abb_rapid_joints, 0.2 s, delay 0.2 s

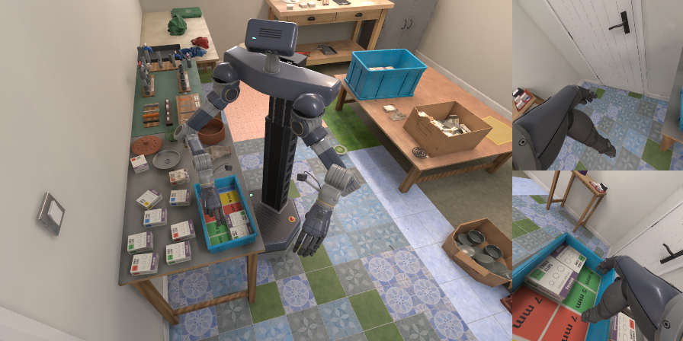R joints 23 51 -75 91 47 -59 4, 493 57 101, 7 9 -99, 58 81 11, 88, tips 15 -5 124, 24 98 125, 7 99 125, -10 41 64, -22 39 58. L joints 77 57 -43 103 58 -94 13, 463 425 265, 10 -15 -98, -98 -21 -7, 96, tips 15 12 123, 21 -106 124, 4 -106 125, -13 -107 122, -28 -104 102. Torso joints 610. Base. Camera 911 540 1070, -55 -38 -74, -58 82 1
T_ROB_R: MoveAbsJ [23.2,50.9,-74.9,91.4,46.9,-59.1,4.1], vmax, fine, tool0;
T_ROB_R: g_MoveTo 88.0;
T_ROB_R: Set_thumb [15.0,-4.6,124.3];
T_ROB_R: Set_index [23.9,98.3,125.3];
T_ROB_R: Set_middle [6.6,98.5,125.2];
T_ROB_R: Set_ring [-9.9,41.1,64.0];
T_ROB_R: Set_little [-21.8,39.4,57.9];
T_ROB_L: MoveAbsJ [76.5,57.5,-43.2,102.5,57.6,-93.7,12.8], vmax, fine, tool0;
T_ROB_L: g_MoveTo 96.0;
T_ROB_L: Set_thumb [15.1,12.0,123.1];
T_ROB_L: Set_index [21.1,-105.7,124.2];
T_ROB_L: Set_middle [4.0,-106.2,125.3];
T_ROB_L: Set_ring [-12.5,-106.9,121.5];
T_ROB_L: Set_little [-28.1,-104.4,102.2];
Set_torso [609.9];
Set_base [0.0,0.0,0.0];

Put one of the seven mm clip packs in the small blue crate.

T_ROB_R: MoveAbsJ [24.4,58.3,-70.7,75.3,62.6,-59.0,-13.9], vmax, fine, tool0;
T_ROB_R: g_MoveTo 88.4;
T_ROB_R: Set_thumb [15.0,-4.5,124.3];
T_ROB_R: Set_index [23.8,98.5,125.2];
T_ROB_R: Set_middle [6.5,99.5,125.1];
T_ROB_R: Set_ring [-9.9,40.2,65.5];
T_ROB_R: Set_little [-21.6,39.4,59.4];
T_ROB_L: MoveAbsJ [76.6,57.5,-43.2,102.5,57.7,-93.7,12.7], vmax, fine, tool0;
